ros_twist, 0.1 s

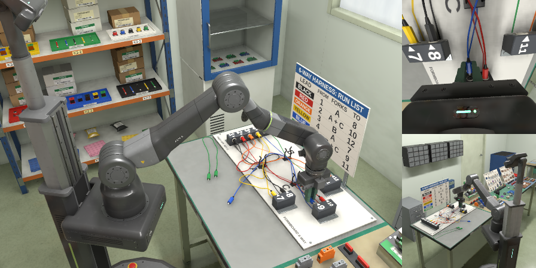R 701 197 52, 0 0 -100, 82 57 0, 13. Base. Camera 559 -887 1054, -19 80 -56, 98 21 -4

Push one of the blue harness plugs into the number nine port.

twist: {linear: {x: 0.021, y: -0.032, z: -0.005}, angular: {x: 0.00, y: 0.00, z: 0.00}}
gripper: {position: 0.000}
cmd_vel: {linear: {x: 0.000, y: 0.000}, angular: {z: 0.00}}
